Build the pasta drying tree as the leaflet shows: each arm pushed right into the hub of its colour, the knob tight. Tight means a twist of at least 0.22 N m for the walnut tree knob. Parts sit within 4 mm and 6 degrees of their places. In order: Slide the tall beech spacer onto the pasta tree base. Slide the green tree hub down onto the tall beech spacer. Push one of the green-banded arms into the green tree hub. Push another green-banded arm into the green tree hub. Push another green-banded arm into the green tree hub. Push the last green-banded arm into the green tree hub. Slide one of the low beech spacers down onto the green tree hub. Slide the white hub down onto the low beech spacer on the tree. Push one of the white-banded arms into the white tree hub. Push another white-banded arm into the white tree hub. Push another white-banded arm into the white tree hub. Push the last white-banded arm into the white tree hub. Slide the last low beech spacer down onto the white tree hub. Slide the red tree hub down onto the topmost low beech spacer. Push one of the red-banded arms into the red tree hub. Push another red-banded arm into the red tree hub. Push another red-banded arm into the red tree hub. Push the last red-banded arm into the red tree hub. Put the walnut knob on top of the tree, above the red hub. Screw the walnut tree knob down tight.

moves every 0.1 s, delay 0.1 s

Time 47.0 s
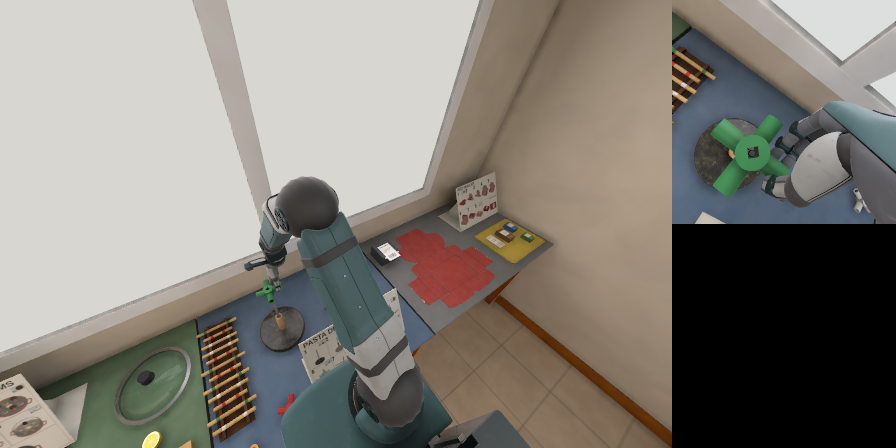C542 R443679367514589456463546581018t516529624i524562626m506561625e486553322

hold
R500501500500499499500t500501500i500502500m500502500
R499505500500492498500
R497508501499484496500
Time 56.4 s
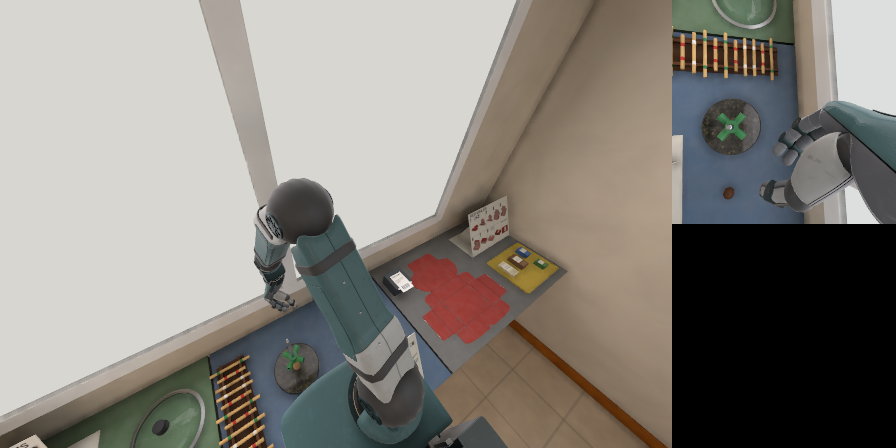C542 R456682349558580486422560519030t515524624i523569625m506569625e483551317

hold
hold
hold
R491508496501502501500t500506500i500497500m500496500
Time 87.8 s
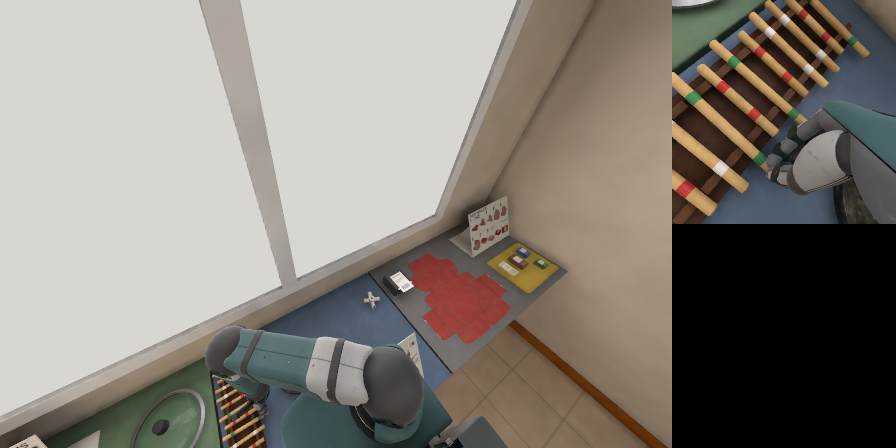C542 R426780291521584450454554571000t516542624i523552625m507550625e439633297

hold
Rm500496498
Rt500505498i500498499m500499498
R501504501500504503500t500497500i500505500m500506500
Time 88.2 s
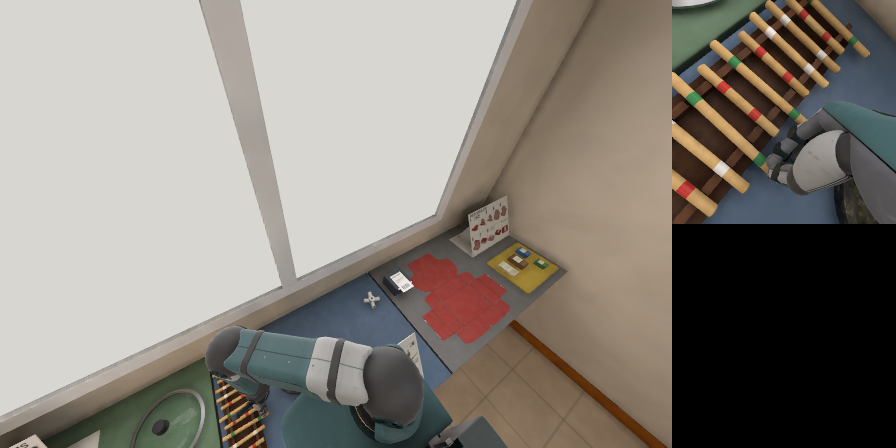C542 R426780291521584450454554571000t516543623i523552625m506550625e439633297

R503508501501507506500t500489501i501510501m500512501
R504510499500505505500t500487501i501510501m500512501
R502508497500501503500i500507501
R500505497
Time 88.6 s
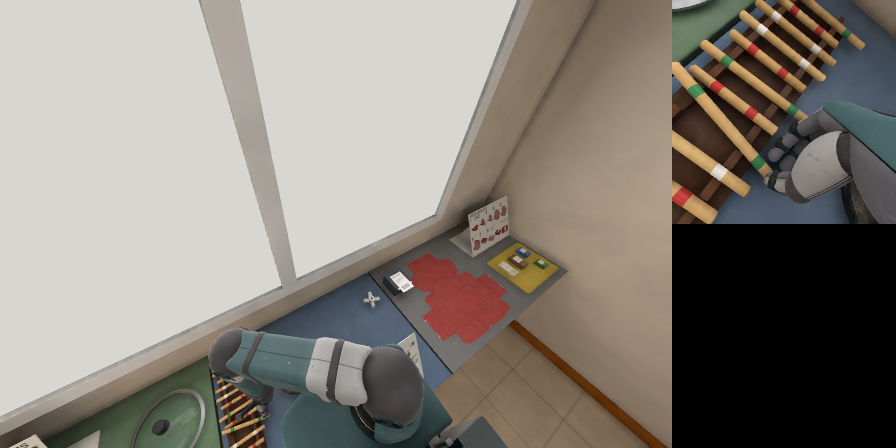C542 R426784290513585449455551574016t515532624i524562625m506562625e439637296

R500502499
hold
Rt500505500i500494499m500496500
Rt500504500
Rt500504500i500495500m500496500
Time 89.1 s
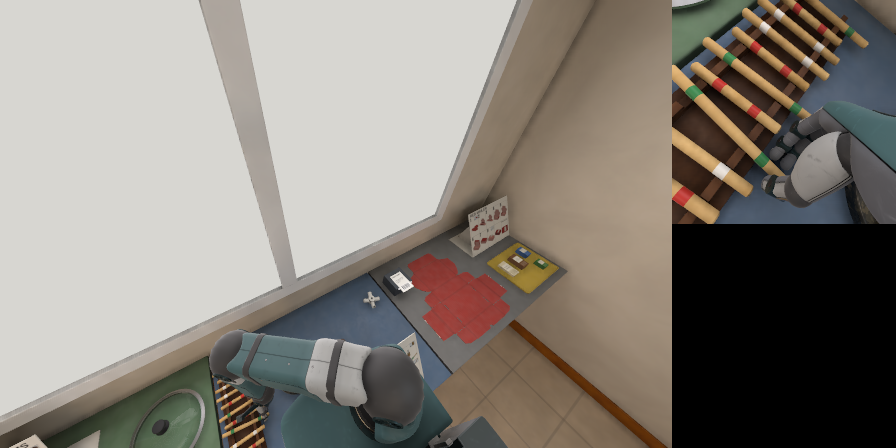C542 R427784290513585450455550574013t516532624i524560625m506561625e439637296

Rm500496500
Rt499499500i500501500m500496500
Rm500495500
R500499500t500504499i500497499m500500499
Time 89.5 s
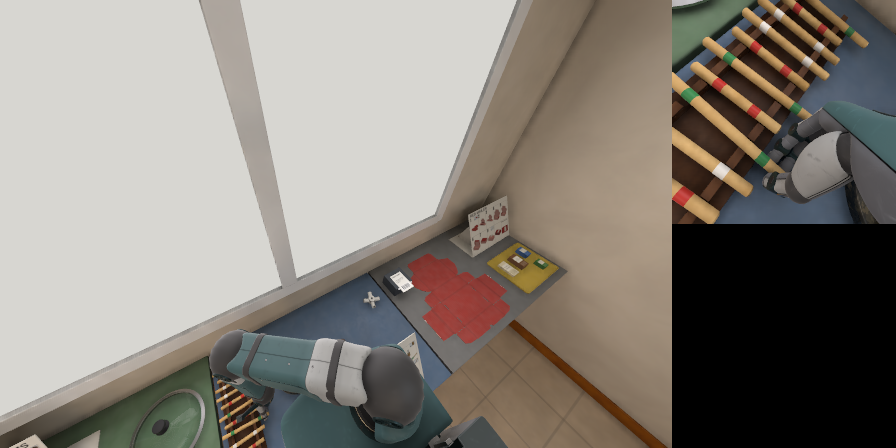C542 R427784290513585450455550574010t515533624i524558626m506557625e439637296

R500494500t501509498i499495499m500499499
R500488500t501513497i499494499m500498498
R500486500t501511497m500496498
R501488500i499493498m500495498
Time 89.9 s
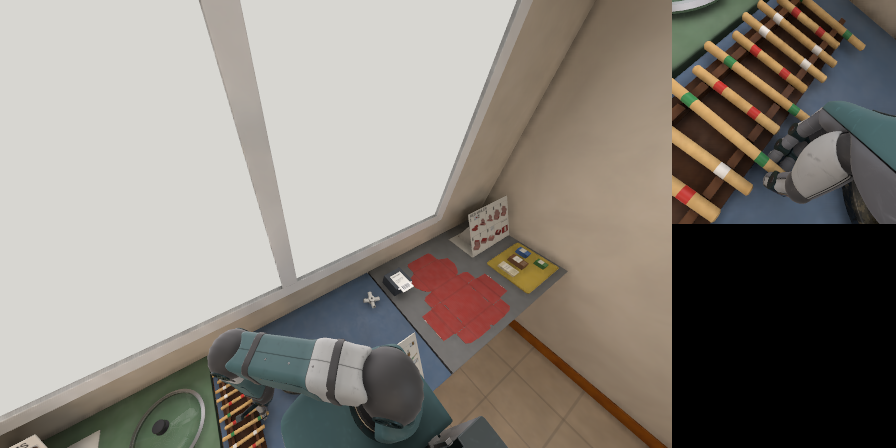C542 R427781290513585450455550574007t516535624i524558626m506557625e439633296

R500493500
hold
hold
hold
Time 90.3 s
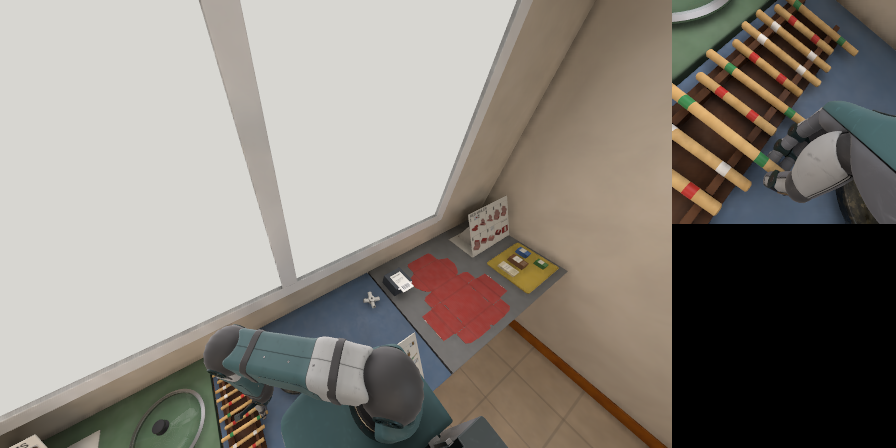C542 R427779290513585450455550574007t516535624i524557626m506557625e438632296

R500493510500499499500
R500485523501497498500
R500477537502495498500
R501472546502493497500
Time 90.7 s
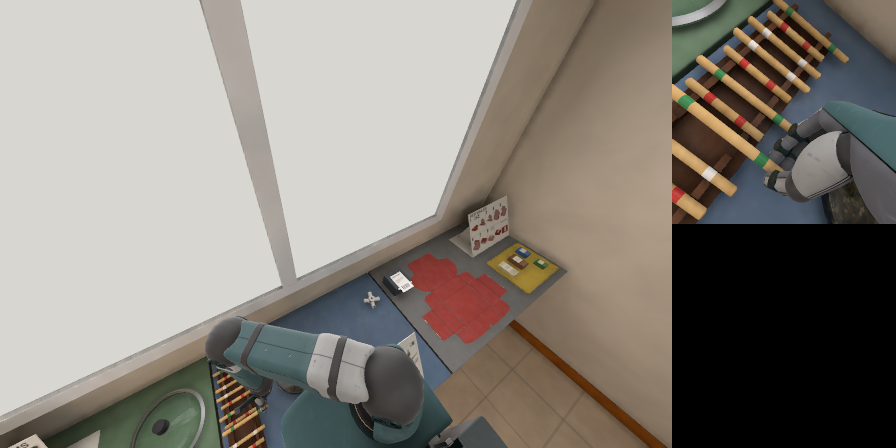C542 R427773298516586451453550573007t516535624i524557626m506557625e440626303

R502470551502492496500
R503470554502491496500
R505471555501491496500
R508471555501491496500
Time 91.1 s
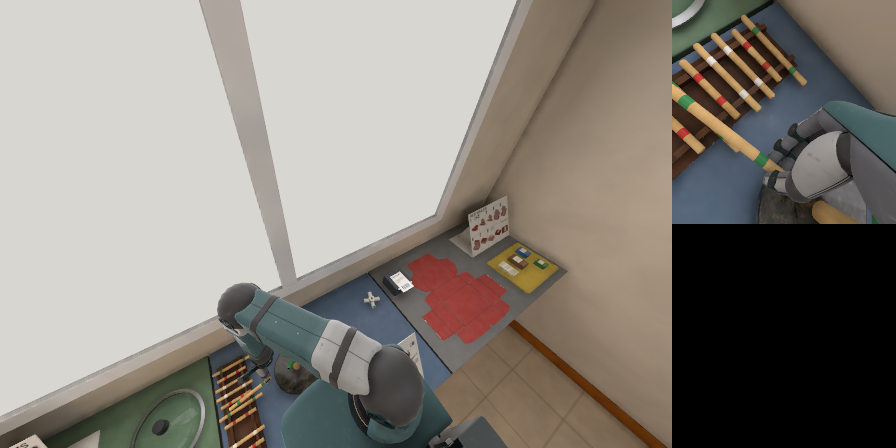C542 R428761320526586456447551568007t516535624i524557626m506557625e446615319

R512473555501490497500
R515475555501490497500
R520478554500489497500
R524481553500489497500
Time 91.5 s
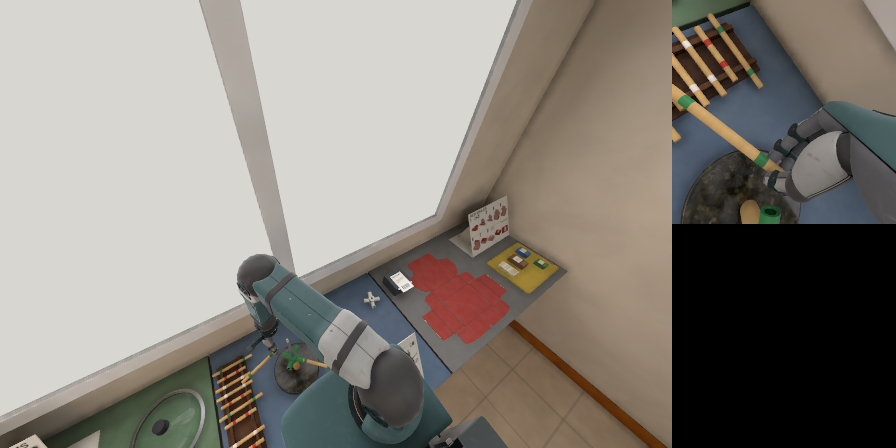C542 R434752340535585461441552562007t516535624i524557626m506557625e453608329

R529484552500489497500
R533486551500488497500
R536490549500486497500
R538494547499485497500
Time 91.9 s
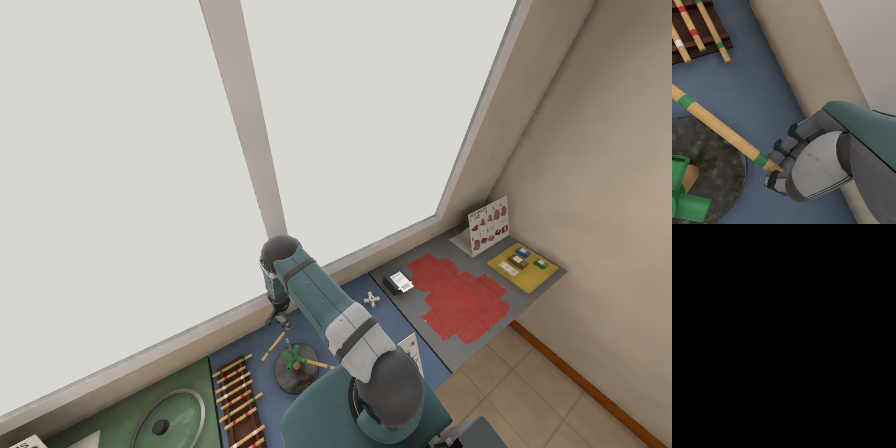C542 R448745364546583469433555549007t516535624i524557626m506557625e467604343

R538498543499483497500
R536501539499482498500
R528503529499484498500
R518504518499487499500
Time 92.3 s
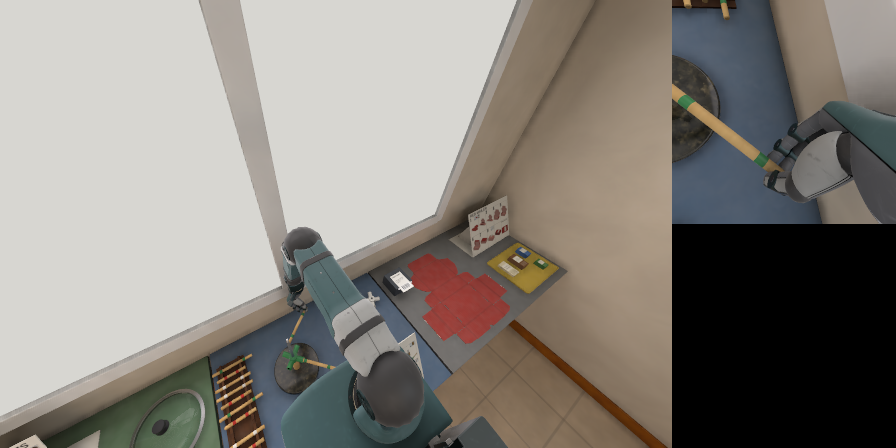C542 R463745380554581479425558532007t516535624i524557626m506557625e477607350

R508506504499491499500
R501507494
R499505493500498500500
hold
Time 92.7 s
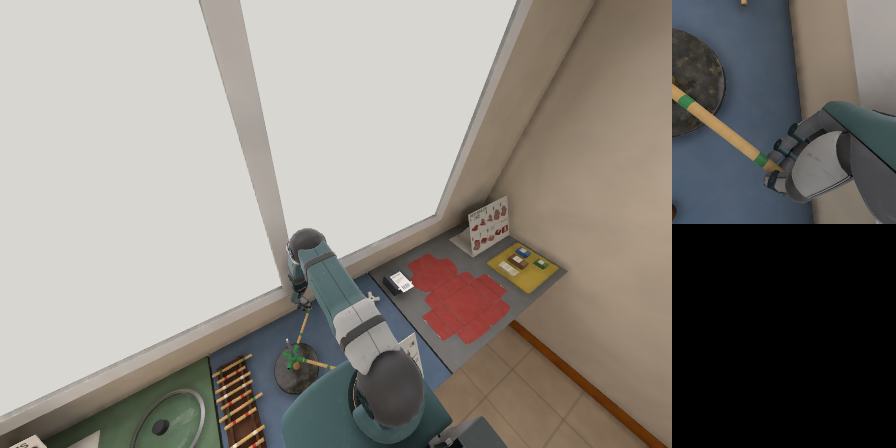C542 R465747380557581483423559525007t516535624i524557626m506557625e479609351

hold
hold
R498500498
R497501497500499500500
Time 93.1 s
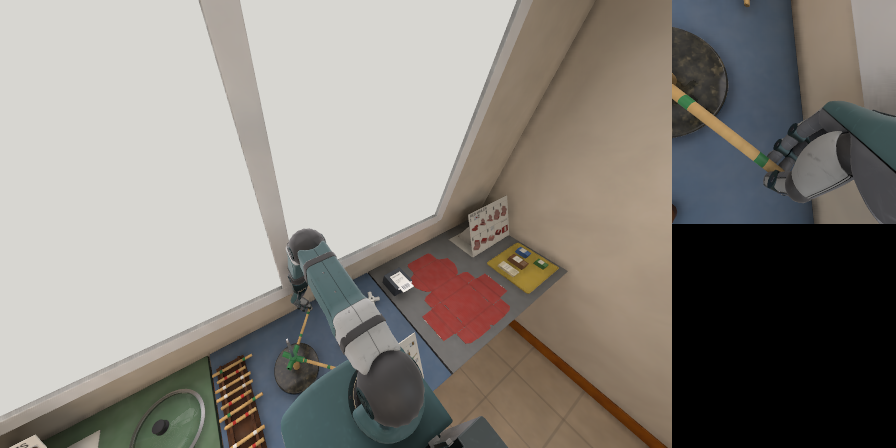C542 R465747380557581484423559524007t516535624i524557626m506557625e478609351

R497501496
R497501496500499500500
R498500497
hold
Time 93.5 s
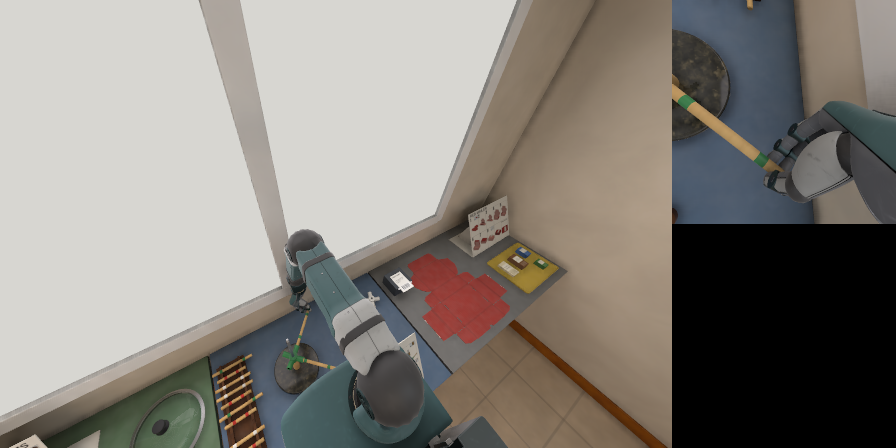C542 R464748378557581485423559523007t516535624i524557626m506557625e477609350

hold
hold
R502499497500502500500
R504499494501503501500
R502500491
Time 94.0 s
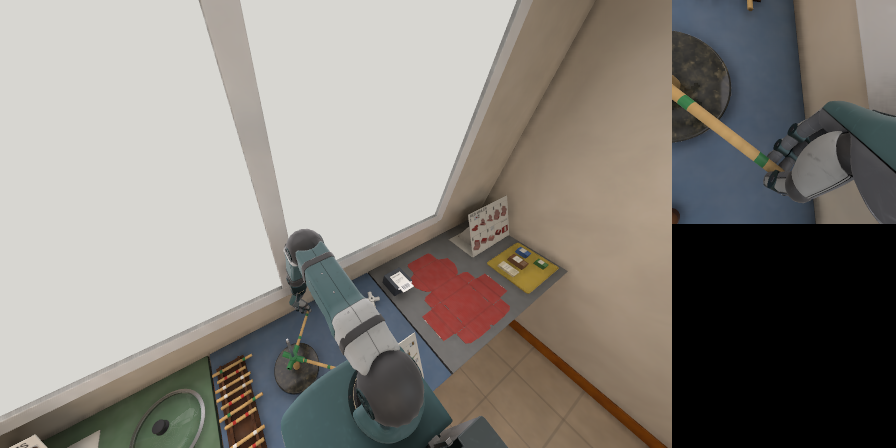C542 R464748377556581484423559525007t516535624i524557626m506557625e477608350

R499500489
R496501489
R496501490500499500500t502507498i499495498m500497499
R498501493t501502499i500498499m500499499
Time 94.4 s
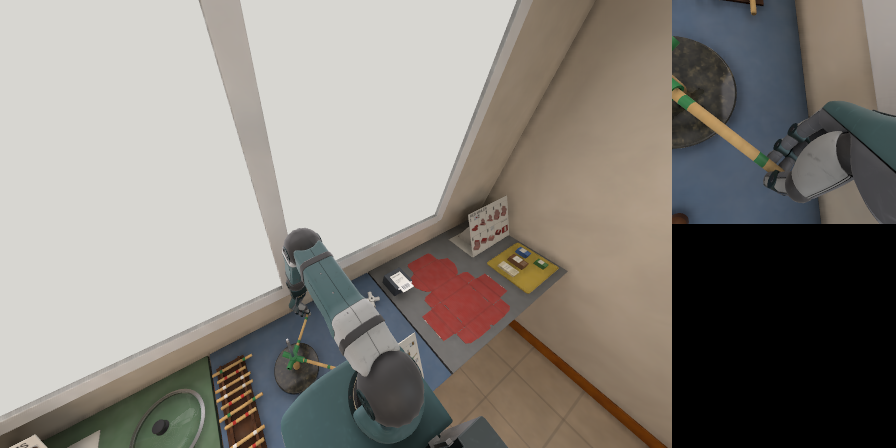C542 R463748373556581484423558526007t516535624i524557626m507557625e475607349

Rt500499500i500501500m500501500
Rt500497500i500504500m500504500
Rt500496500i500505500m500505500
Ri500504500m500504500
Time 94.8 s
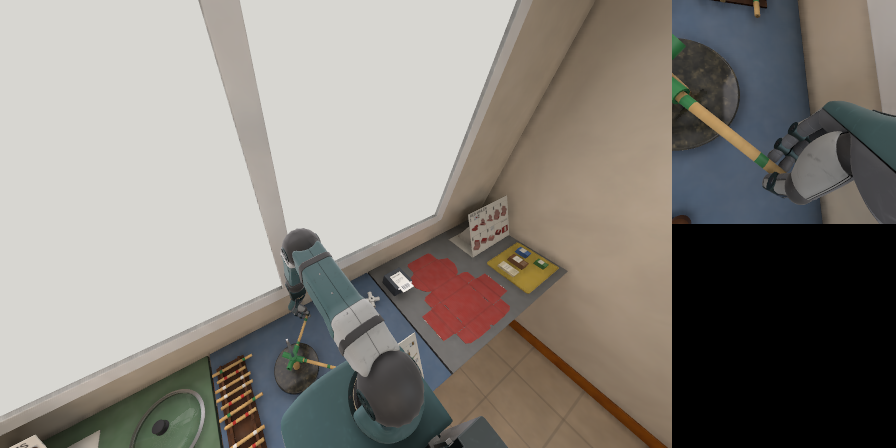C542 R463748372556581484423558525014t516531624i524560625m507560625e475606349

Rt500499500i500504500m500503500
Ri500502500m500502500
hold
hold
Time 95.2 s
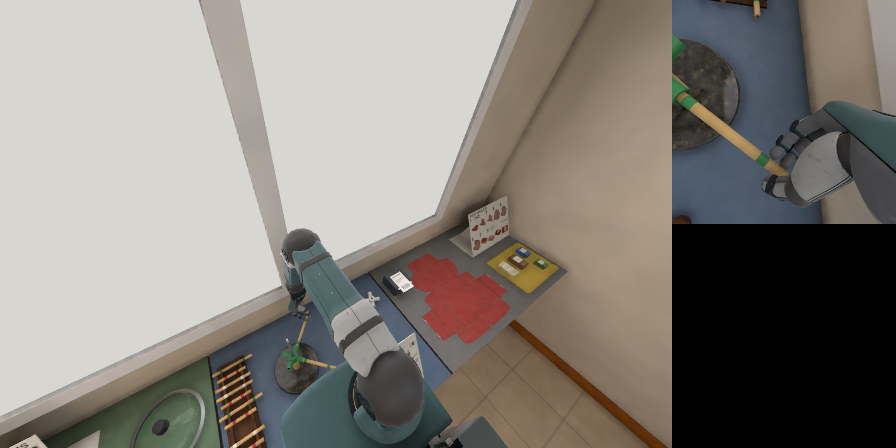C542 R463748372556581484423558525018t516530624i524564625m507563625e475606349

R503499511500502500500
R505497521501504500500
R503496522501505501500
R498495514502505501500
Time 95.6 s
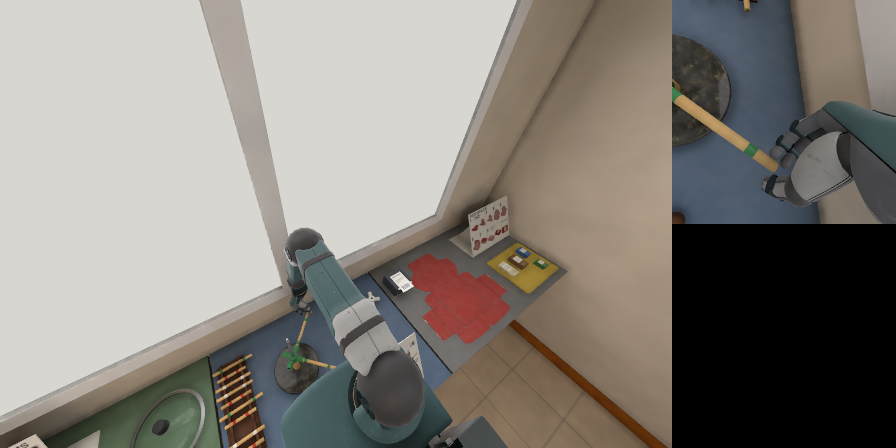C542 R464747378555582482424558529018t516530624i524564625m507563625e477607350

R488493499504506503500
R476492486506508505500
R466500473505510506500
R460510467504511506500
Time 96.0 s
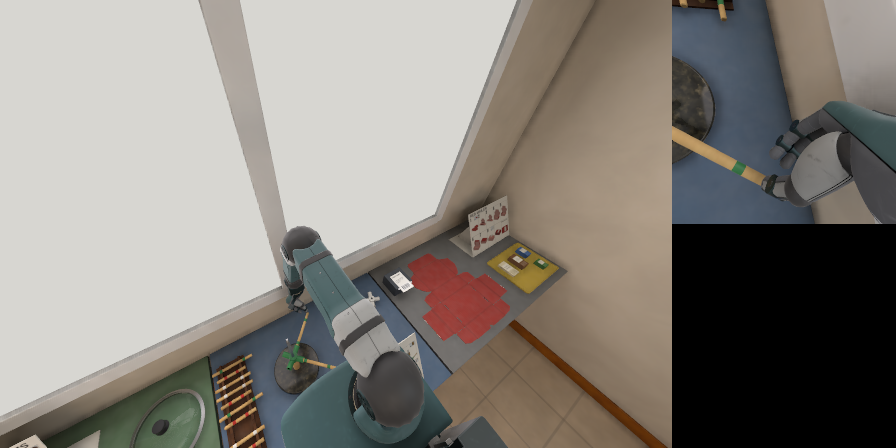C542 R455745374548586482424551541018t516530624i524564625m507563625e473604347

R457519465502511506500
R457524466500512505500
R455527469498512504500
R454529472498513504500
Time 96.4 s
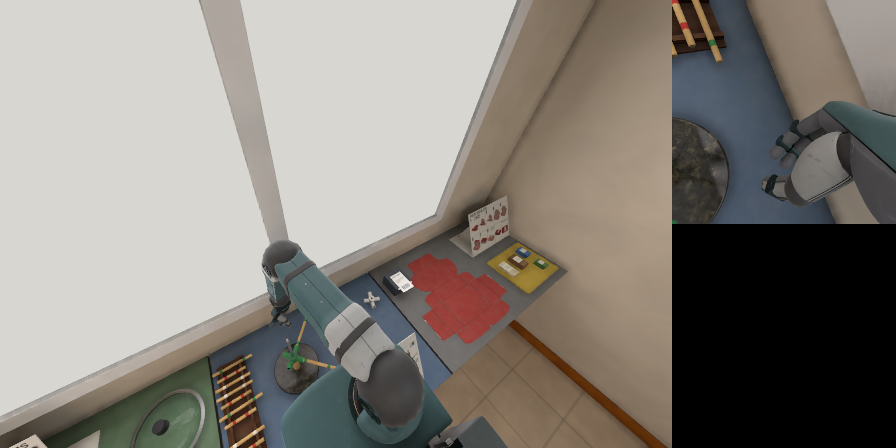C542 R437755360538589475429546554018t516530624i524564625m507563625e461612339

R451528475498513504500
R450526478497514503500
R448524481497515503500
R447523483497516503500
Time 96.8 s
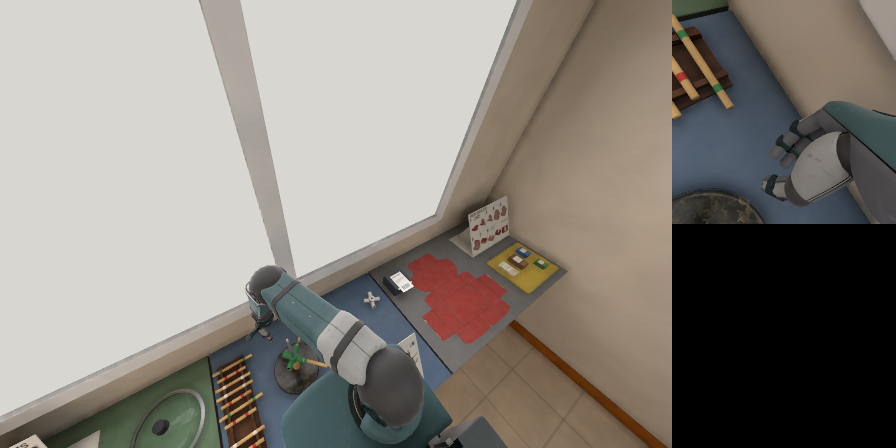C542 R416766351529589464439546565018t516530624i524564625m507563625e453627329

R450522484497515503500
R455520485497514503500
R466516487498511502500
R478512491499507502500
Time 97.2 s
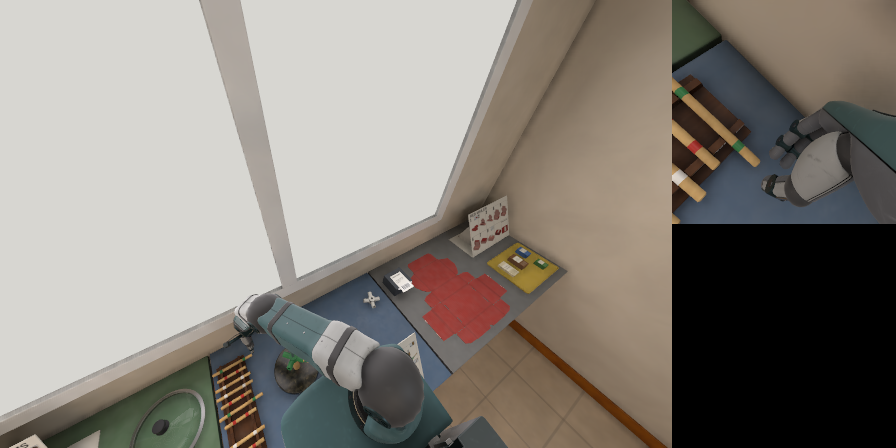C542 R398774345519588456451547573018t516530624i524564625m507563625e452645320

R489506495
R497502498500501501500
hold
R500500501
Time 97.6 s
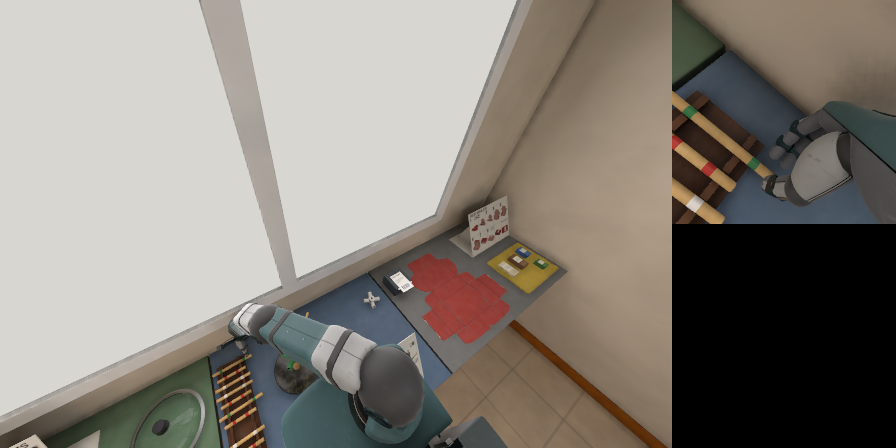C542 R395775343516588455453547575018t516530624i524564625m507563625e452648318

hold
hold
R502510499
R503520498
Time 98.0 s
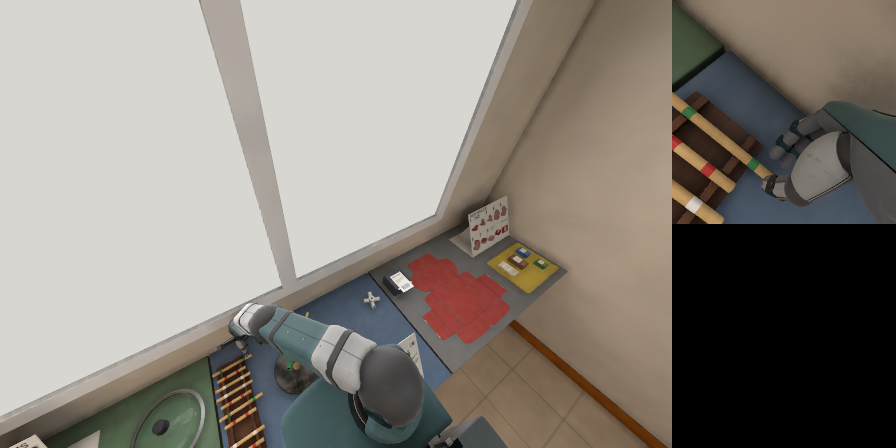C542 R395776343516588455453547575018t516530624i524564625m507563625e453650318

R503522495
R502515495500500500500
R501509496
hold
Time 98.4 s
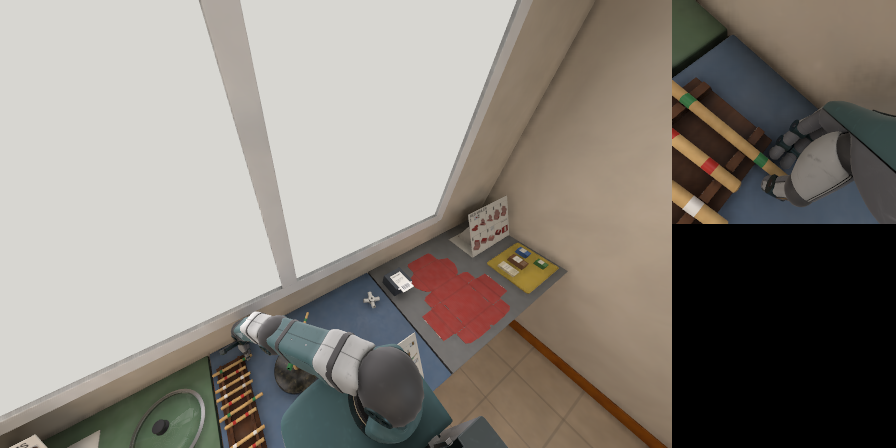C542 R396783342517588455453547575018t516530624i524564625m507563625e457660315

R500500500
hold
hold
Rt500505500i500495500m500495500
